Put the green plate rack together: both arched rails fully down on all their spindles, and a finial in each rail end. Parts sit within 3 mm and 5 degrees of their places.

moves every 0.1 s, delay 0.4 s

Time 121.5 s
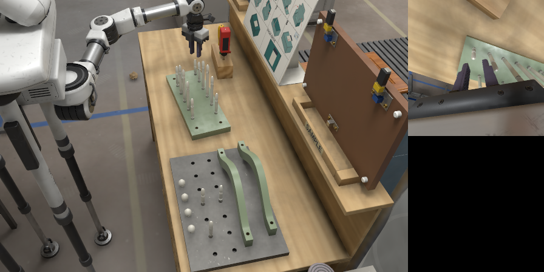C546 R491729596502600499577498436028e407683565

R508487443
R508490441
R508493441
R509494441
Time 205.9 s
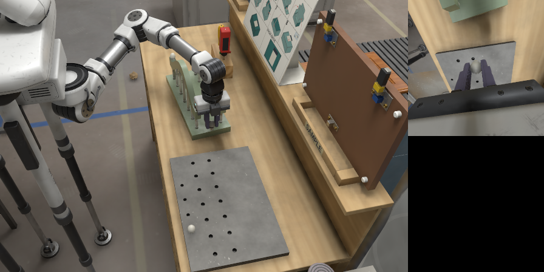C546 R508730491501600499596500528021e441673551

R513494548501499500500
R509501535
R506507521
R503507508
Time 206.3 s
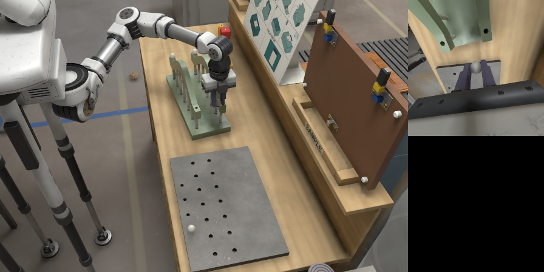C546 R513725510501600498595500531021e436674554

hold
hold
hold
R500507500501500500500
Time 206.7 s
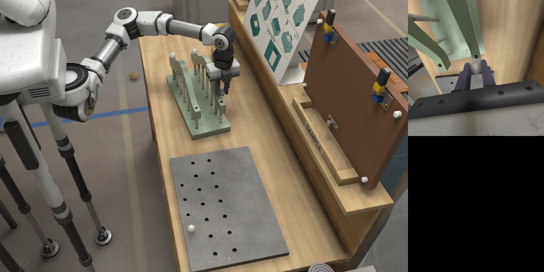C546 R516726522501600499595499531021e433675556

R500513500
R499516499501500500500
R499514499
R499512500
R500511501
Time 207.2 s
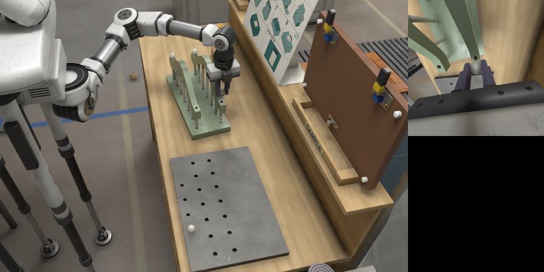C546 R516727522501600500595499531021e433676556

R500507500
R500503500
hold
hold
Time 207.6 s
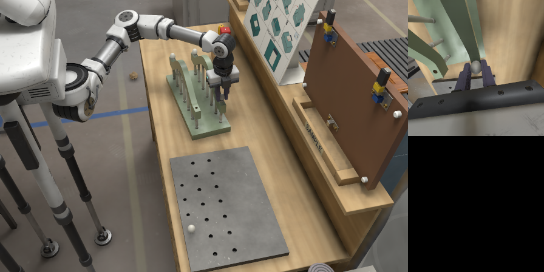C546 R516733522501600501595499531021e433678557

R500501499
hold
hold
R500501499500500500519
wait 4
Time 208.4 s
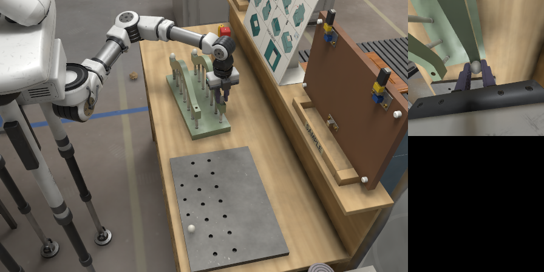C546 R516735522501600501595499532021e433679557

hold
hold
hold
R500488500
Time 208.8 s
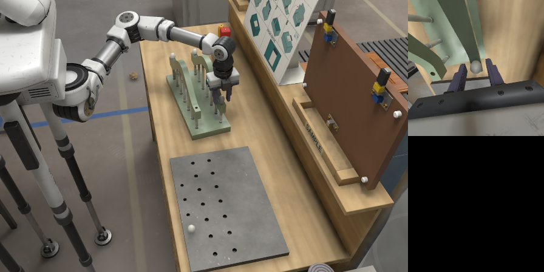C546 R516735522501600501595499531040e433679557

R500476498
R498473491
R496480481
R493490466
R490498453
R488505444500501500500
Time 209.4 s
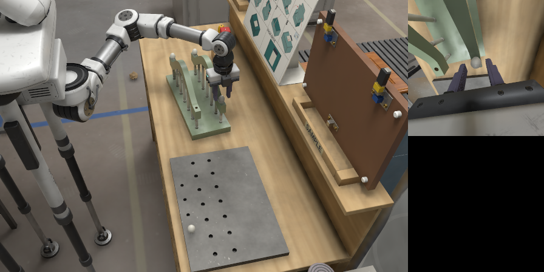C546 R516728521501600501595499531040e433675556

R488508442499502500500
R488510443499502500500
R487510444499502500500
R487511444500502500500
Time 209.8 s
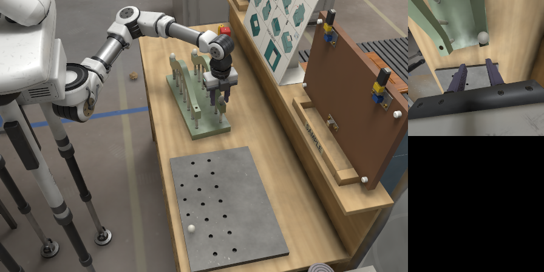C546 R512726504501600501595499531040e438672553

R488511444499502500500
R488512444499502500500
R487513444499502500500
R487513444500502500500
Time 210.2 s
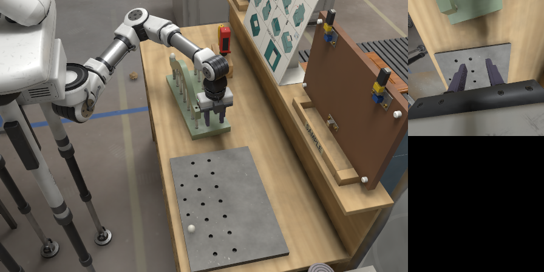C546 R508730484501600500596499529040e444672549

R488513444500502501500
R488513444499502501500
R488513444499502500500
R487514444499502500500
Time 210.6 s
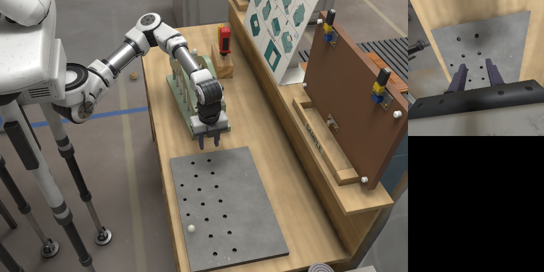C546 R502735458501600500597499526040e459671537

R487514444499502500500
R487516445499502500500
R488516445499502500500
R488518446
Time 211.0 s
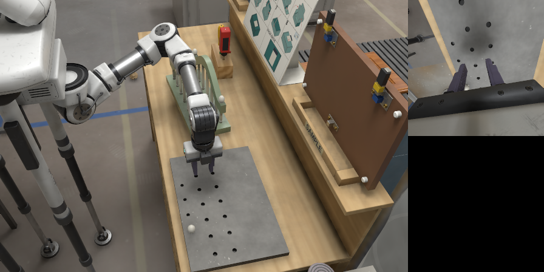C546 R498740439500600500597500523040e469672525

R489519450500501500500
R491521463
R494519477
R498512491
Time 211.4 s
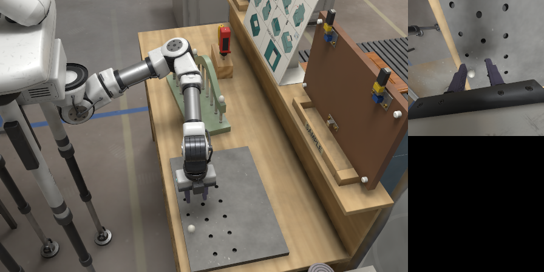C546 R493747414499600499598501521040e482676502

hold
hold
R500500500
hold
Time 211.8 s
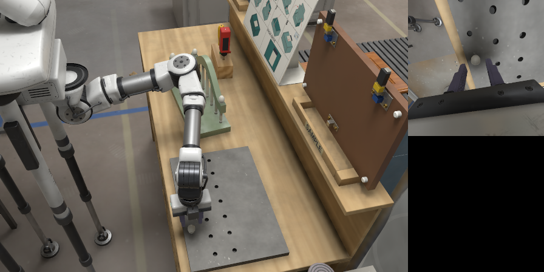C546 R490754403499600499598501520040e485679491

R500505500
R500514500
R500521499
R500522500
R500516500
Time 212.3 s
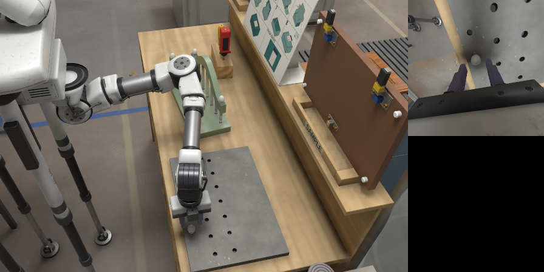C546 R490755403499600499598501521040e485680491

R500508500
hold
R500500500
R500500500500500500460
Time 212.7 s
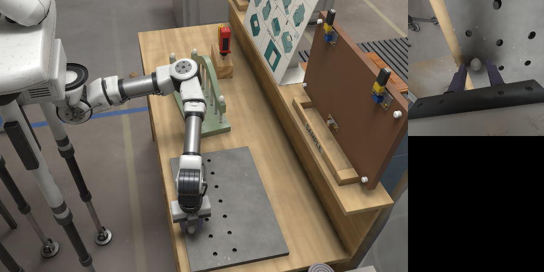C546 R490762403499600499598501521040e486684490

hold
hold
hold
hold
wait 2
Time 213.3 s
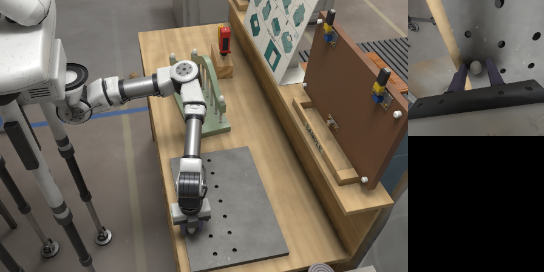C546 R490764402499600499598501521037e486685490

hold
R500489501
R500477504
R501469517
R501470532
R502474546500499500500
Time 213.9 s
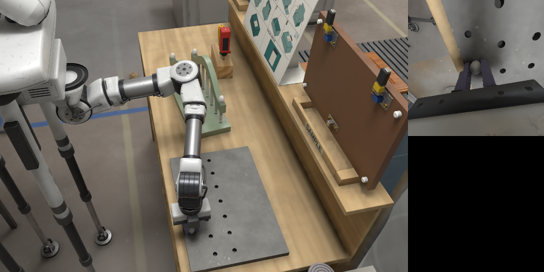C546 R490764402499600499598501521021e486684490

R502477551500498500500
R502480554
R501482555500498500500
R501484556e470495550
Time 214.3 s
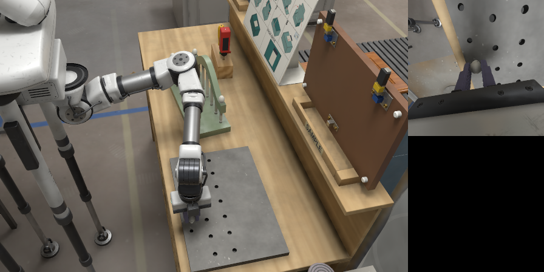C546 R490752411500600499598501521021e482677502

R502484555501498500500
R502484555501498501500
R501484555501498501500
R501484556500498500500
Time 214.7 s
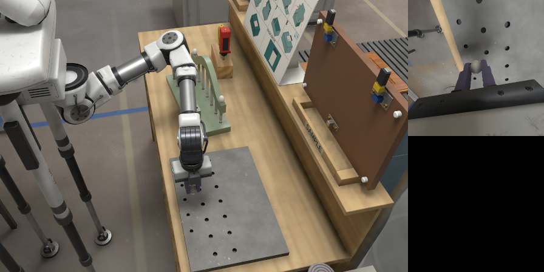C546 R491744433500600498597500523021e471672523

R502484556500498500500
R502484556501498500500
R501485555501498500500
R501485556501498500500
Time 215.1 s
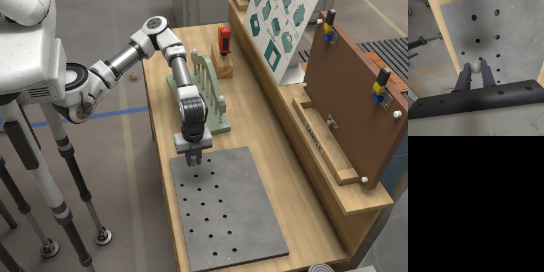C546 R491738452500600499597500525021e460671536

R502486556500497500500e459506523
R502487556
R501488556500498500500
R501490555
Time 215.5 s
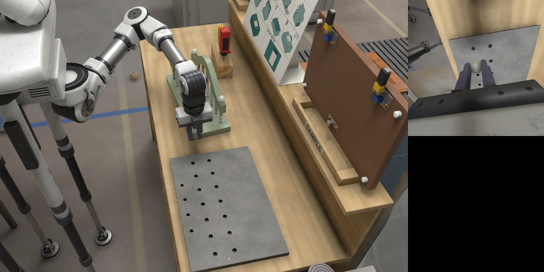C546 R492732475500600499596500528021e442670550

R501493551501499500500
R501501537
R500507522
R500507510
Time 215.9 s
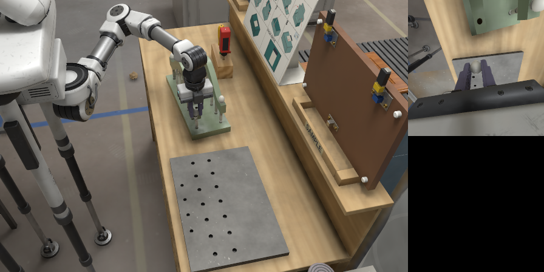C546 R492726500501600499595500531021e422673560

hold
hold
hold
R501507500501500501500
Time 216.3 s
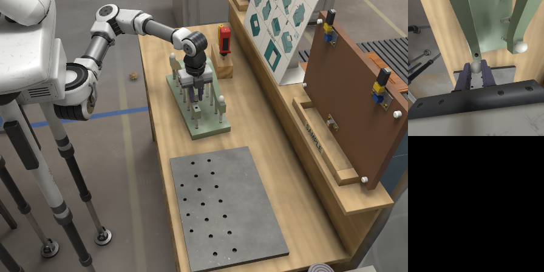C546 R492726513501600499595499531021e416675561

R501513500
R500516500501500501500
R500514499
R500512499
R500511500
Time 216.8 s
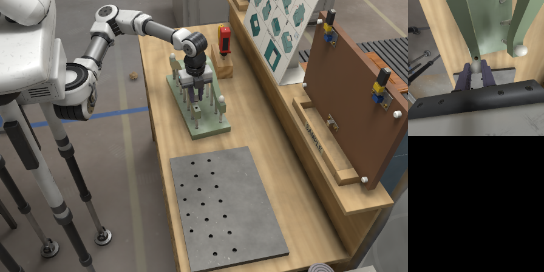C546 R492727514501600500595500531021e416675562

R500507500
hold
R500501500
hold
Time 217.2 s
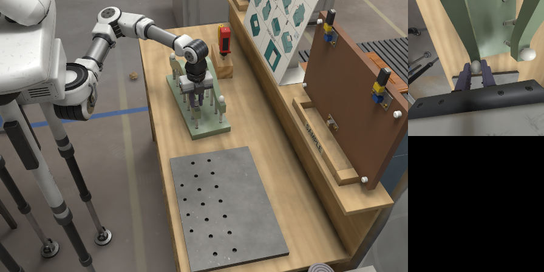C546 R492733514500600501595500531021e418678562

hold
R500501500500500500519
hold
hold
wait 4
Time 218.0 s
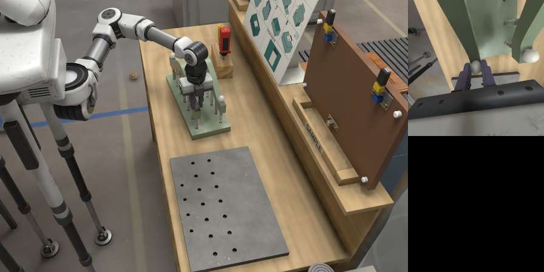C546 R492735514500600501595500531021e417678562

hold
R500491500500500500504
R500480500500500500520
R500467500
R500459500500500500518
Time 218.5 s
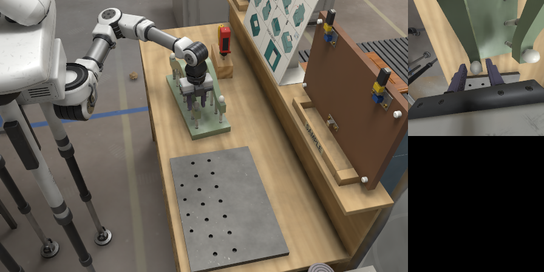C546 R492735514500600501595500531040e417678562

R500455500
R500456500500500501506
R500464500
R500474500
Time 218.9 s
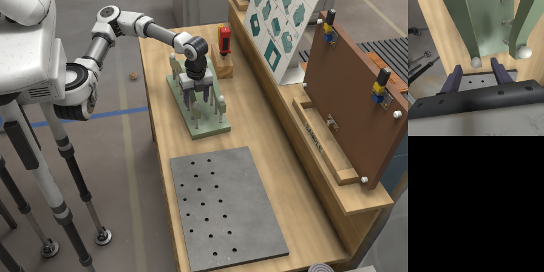C546 R492728514500600501595500531060e417675561

R500487500
hold
hold
hold
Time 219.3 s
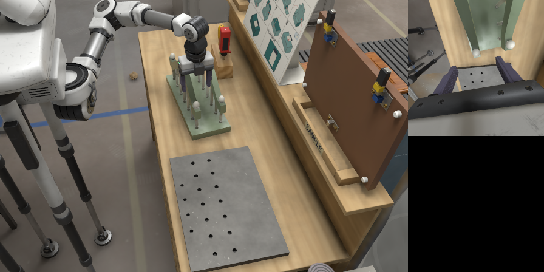C546 R492711514499600501595501531080e417667559

hold
hold
hold
hold
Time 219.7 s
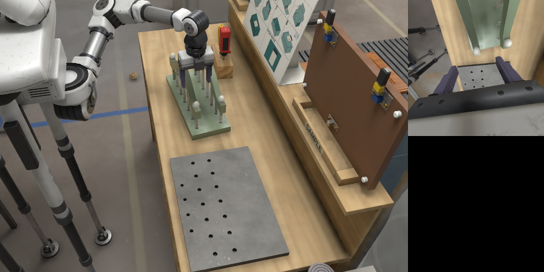C546 R492708514499600501595501531080e417666558

hold
hold
hold
hold
